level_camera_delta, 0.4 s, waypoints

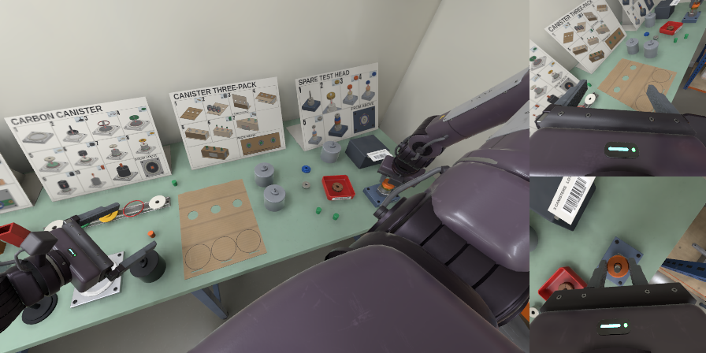R 435 570 461, 20 93 30, 82 0 -57, 39. L -286 415 210, 42 45 79, 74 34 -58, 110. Base. Camera 653, 0 76 65, 100 0 0

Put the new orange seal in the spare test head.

R500500500500500500515 L500500500500500500500 B500500500
